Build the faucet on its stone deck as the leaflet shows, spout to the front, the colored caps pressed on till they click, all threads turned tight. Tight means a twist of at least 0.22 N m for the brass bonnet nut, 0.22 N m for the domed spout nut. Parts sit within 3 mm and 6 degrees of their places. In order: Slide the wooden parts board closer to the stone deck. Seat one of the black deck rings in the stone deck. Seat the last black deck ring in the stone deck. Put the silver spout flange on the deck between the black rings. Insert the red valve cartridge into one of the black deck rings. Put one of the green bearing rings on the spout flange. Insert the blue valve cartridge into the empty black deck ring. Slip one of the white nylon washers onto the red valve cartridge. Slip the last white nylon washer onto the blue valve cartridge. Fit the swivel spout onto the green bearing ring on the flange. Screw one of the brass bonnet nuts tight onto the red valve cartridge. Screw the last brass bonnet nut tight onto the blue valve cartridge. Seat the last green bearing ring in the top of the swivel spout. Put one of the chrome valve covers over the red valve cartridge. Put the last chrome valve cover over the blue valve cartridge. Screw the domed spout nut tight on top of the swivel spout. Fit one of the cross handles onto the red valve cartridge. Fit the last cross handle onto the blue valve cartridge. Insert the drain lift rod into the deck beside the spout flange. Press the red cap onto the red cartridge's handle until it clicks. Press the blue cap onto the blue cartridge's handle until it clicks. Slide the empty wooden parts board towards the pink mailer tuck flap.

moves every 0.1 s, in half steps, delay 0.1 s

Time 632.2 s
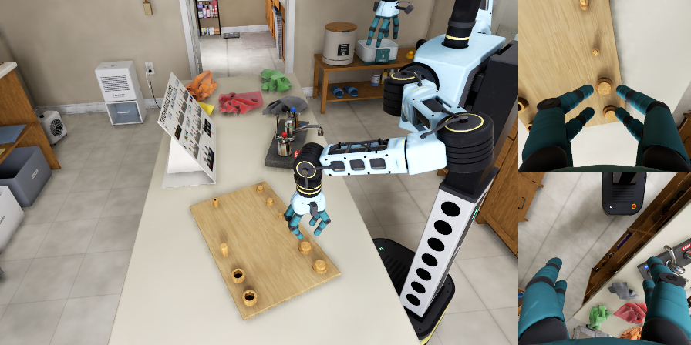C537 R608599584500600500430500429112t519434631i519566631m481566631r481434631e684551590 L521670409501600500597499523030t518523631i519477631m481477631r481523631e590590388

L503518497
hold
hold
L503500500
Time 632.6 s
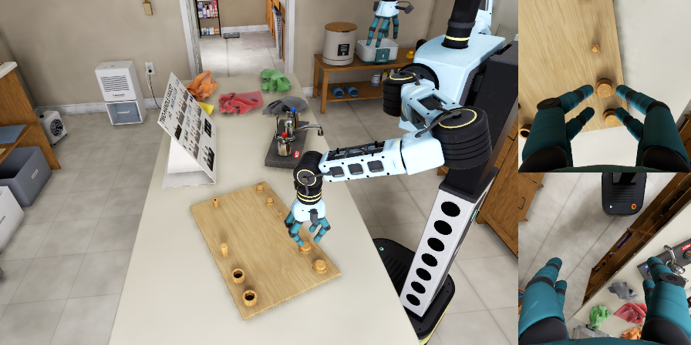C537 R608599584500600500430500429112t519434631i519566631m481566631r481434631e684551590 L521674409500600500597500524030t518523631i519477631m481477631r481523631e588587389

hold
hold
hold
hold
L503500503
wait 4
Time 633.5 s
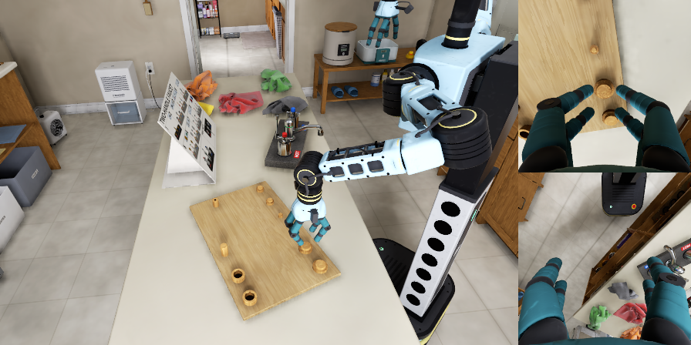C537 R608599584500600500430500429112t519434631i519566631m481566631r481434631e684551590 L521674409500600500597500524030t518523631i519477631m481477631r481523631e588587389

L501516502t500504500i500496500m500496500r500503500e487490500
L503532500e476484502
L503546500t500503500m500497500r500503500e472488500
L502548499
L500542500
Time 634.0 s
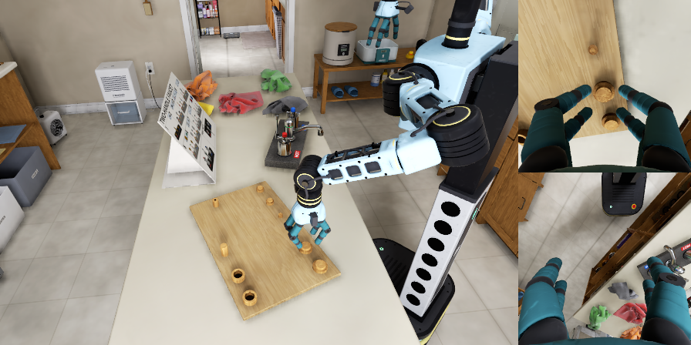C537 R608599584500600500430500429112t519434631i519566631m481566631r481434631e684551590 L522678409500600500597500523037t518527631i519474631m481474631r481526631e585586389

L502534499
L503522500
hold
hold
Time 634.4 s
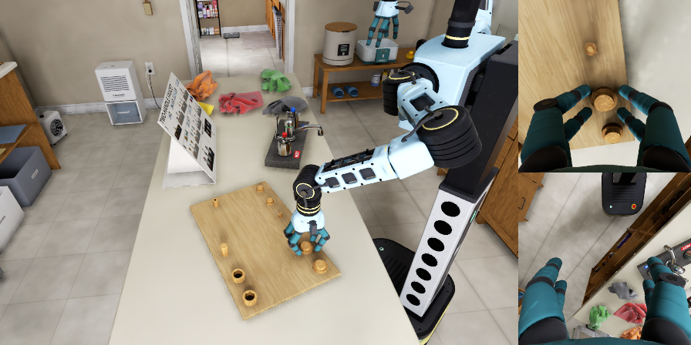C537 R608599584500600500430500429112t519434631i519566631m481566631r481434631e684551590 L521684409500600500597500524037t518527631i519473631m481474631r481526631e582587389

Lt500495500i500505500m500505500r500495500
hold
Lt500495500
Lt500494500i500505500m500505500r500495500
